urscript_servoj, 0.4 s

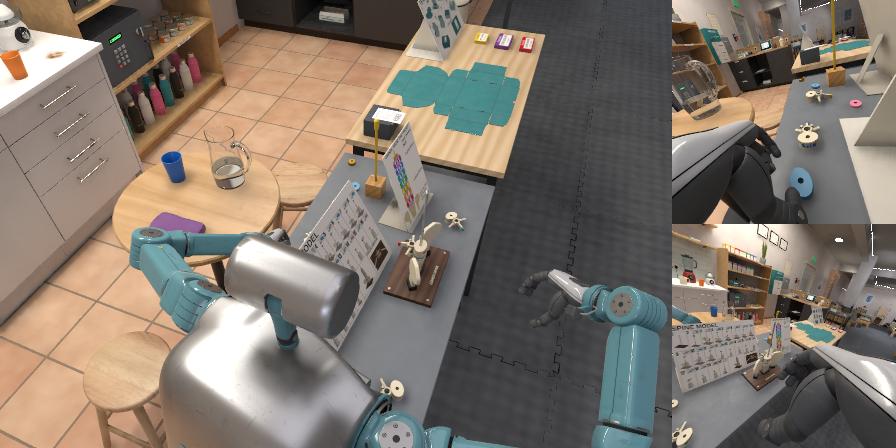R joints 114 73 -75 90 128 -79 -3, 489 -312 1117, -21 43 -88, 82 57 9, 58, tips 15 10 124, 24 83 125, 6 84 125. L joints 55 76 -72 105 24 -41 113, 539 418 759, 30 -32 -90, -73 -68 0, 31, tips 16 -15 107, 16 -78 108, 6 -43 74. Torso joints 219. Base. Camera -221 -384 1988, 55 44 -71, 60 -80 -4
servoj([1.9902, 1.2663, -1.3167, 1.5753, 2.2264, -1.3760, -0.0467]) # right
rq_move(100) # right
set_thumb([0.015, 0.010, 0.124]) # right
set_index([0.024, 0.083, 0.125]) # right
set_middle([0.006, 0.084, 0.125]) # right
servoj([0.9555, 1.3277, -1.2631, 1.8356, 0.4180, -0.7211, 1.9678]) # left
rq_move(174) # left
set_thumb([0.016, -0.015, 0.107]) # left
set_index([0.016, -0.078, 0.108]) # left
set_middle([0.006, -0.043, 0.074]) # left
set_torso([0.219])
set_base([0.000, 0.000, 0.0000])

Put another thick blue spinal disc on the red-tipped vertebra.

rq_move(99) # right
set_thumb([0.014, 0.010, 0.124]) # right
set_middle([0.006, 0.083, 0.125]) # right
servoj([0.9534, 1.3201, -1.2649, 1.8225, 0.4172, -0.7083, 1.9592]) # left
set_thumb([0.015, -0.015, 0.107]) # left
set_index([0.015, -0.078, 0.108]) # left
set_middle([0.006, -0.043, 0.075]) # left
set_base([0.000, 0.000, -0.0002])
